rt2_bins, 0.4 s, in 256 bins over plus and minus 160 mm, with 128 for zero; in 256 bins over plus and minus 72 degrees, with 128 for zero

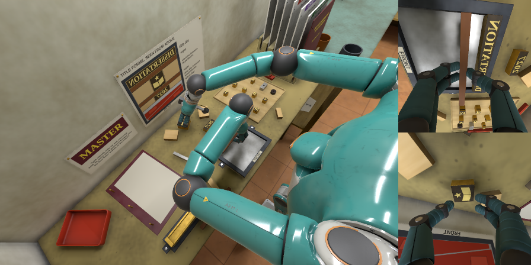R 630 53 62, 31 16 -94, -45 89 0, 39, tips 0 -29 146, 12 27 146, -12 27 147. L 400 -10 59, 8 -8 -99, 100 1 8, 7, tips 0 10 144, 12 -14 146, -12 -14 146. Base. Camera 214 351 740, 39 -35 -85, -76 -64 -8

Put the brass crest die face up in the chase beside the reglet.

0 128 127 125 127 129 128 133 128 125 128 128 131 128 128 130 128 127 130 114 128 128 128 255 128 128 129 128 128 128 128 128 128 128 128 128
